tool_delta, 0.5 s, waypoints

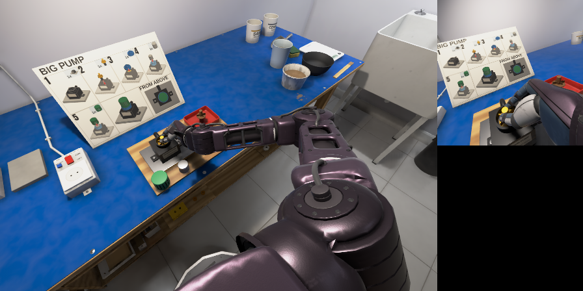R -184 479 394, -79 61 -3, -1 3 100, 4, tips 13 27 105, 14 49 106, 6 38 53, -9 36 47, -18 35 43. Base. Camera 580, 0 80 60, 100 0 0

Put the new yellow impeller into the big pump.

R505500487501500500519t499489499i499514499m500499505r500499505l500499503 B500500500
